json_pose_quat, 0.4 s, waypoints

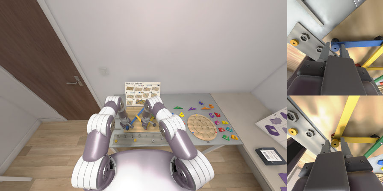R 441 -30 57, 0 0 -100, 92 -39 0, 35. L 439 160 46, 0 0 -100, 64 -77 1, 35. Base. Camera 23 -1 978, 67 -1 -74, -2 -100 0
{"right": {"position": [0.441, -0.030, 0.057], "rotation": [0.001, -0.835, -0.551, -0.001], "gripper": 0.035}, "left": {"position": [0.439, 0.160, 0.046], "rotation": [0.002, 0.941, 0.339, 0.001], "gripper": 0.035}, "base": [0.000, 0.000, 0.000]}

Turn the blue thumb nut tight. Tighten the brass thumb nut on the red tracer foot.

{"right": {"position": [0.442, -0.030, 0.057], "rotation": [-0.002, -0.477, -0.879, -0.001]}, "left": {"rotation": [0.000, 0.668, 0.744, 0.001]}}
